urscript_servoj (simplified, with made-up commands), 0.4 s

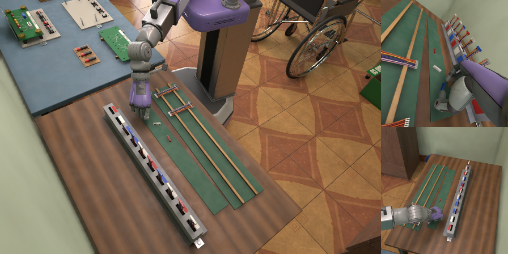R joints -43 80 85 22 -45 -36, 486 499 811, 2 4 -100, 37 93 4, 11, tips 18 27 104, 18 69 105, 6 36 87, -9 31 78, -18 32 70. Torso joints 607. Base. Camera 649 1097 1593, -30 -50 -81, -90 43 7
servoj([-0.7539, 1.3944, 0.085, 0.3911, -0.7933, -0.6324])
rq_move(225)
set_thumb([0.018, 0.027, 0.104])
set_index([0.018, 0.069, 0.105])
set_middle([0.006, 0.036, 0.087])
set_ring([-0.009, 0.031, 0.078])
set_little([-0.018, 0.032, 0.070])
set_torso([0.607])
set_base([0.000, 0.000, 0.0000])

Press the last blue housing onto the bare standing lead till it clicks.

servoj([-0.7543, 1.3843, 0.087, 0.3941, -0.7833, -0.6372])
set_thumb([0.017, 0.026, 0.104])
set_index([0.017, 0.068, 0.105])
set_middle([0.006, 0.036, 0.086])
set_ring([-0.009, 0.031, 0.077])
